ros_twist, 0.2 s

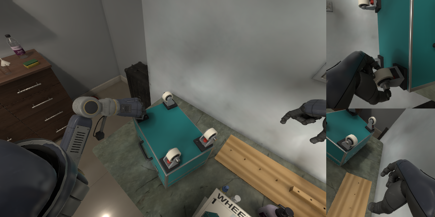R 499 -277 361, 0 0 -100, 55 84 0, 48, tips 15 4 124, 15 90 125, 6 44 74, -10 40 66, -21 39 59. L 475 297 247, 68 19 -71, -27 96 0, 33, tips 15 -13 124, 14 -77 126, 6 -44 74, -10 -40 66, -21 -39 60. Base. Camera 107 28 739, 63 24 -74, 36 -93 0

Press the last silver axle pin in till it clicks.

right_twist: {linear: {x: 0.000, y: 0.000, z: 0.000}, angular: {x: 0.00, y: 0.00, z: 0.00}}
right_gripper: {position: 0.048}
right_thumb: {thumb_x: 0.000, thumb_y: 0.000, thumb_z: 0.000}
right_index: {index_x: 0.000, index_y: 0.000, index_z: 0.000}
right_middle: {middle_x: 0.000, middle_y: 0.000, middle_z: 0.000}
right_ring: {ring_x: 0.000, ring_y: 0.000, ring_z: 0.000}
right_little: {little_x: 0.000, little_y: 0.000, little_z: 0.000}
left_twist: {linear: {x: 0.000, y: -0.001, z: 0.002}, angular: {x: 0.00, y: 0.00, z: 0.00}}
left_gripper: {position: 0.018}
left_thumb: {thumb_x: -0.001, thumb_y: -0.009, thumb_z: 0.000}
left_index: {index_x: 0.000, index_y: 0.000, index_z: 0.000}
left_middle: {middle_x: 0.000, middle_y: 0.000, middle_z: 0.000}
left_ring: {ring_x: 0.000, ring_y: 0.000, ring_z: 0.000}
left_little: {little_x: 0.000, little_y: 0.000, little_z: 0.000}
cmd_vel: {linear: {x: 0.000, y: 0.000}, angular: {z: 0.00}}
